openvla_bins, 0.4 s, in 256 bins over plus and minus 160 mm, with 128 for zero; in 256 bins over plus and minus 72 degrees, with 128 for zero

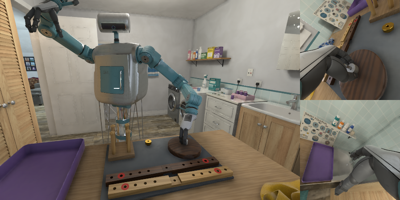R -449 -298 587, 0 97 25, -35 23 -91, 96, tips 15 -12 123, 21 106 124, 4 106 125. L 178 208 691, 1 97 24, 44 -22 87, 25, tips 14 -27 125, 24 -66 125, 6 -67 126. Base. Camera 431, 0 -97 -25

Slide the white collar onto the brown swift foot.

128 128 128 128 128 128 255 128 128 128 128 128 128 128 128 128 129 125 127 128 128 128 73 129 140 131 129 121 129 128 121 130 128 128 128
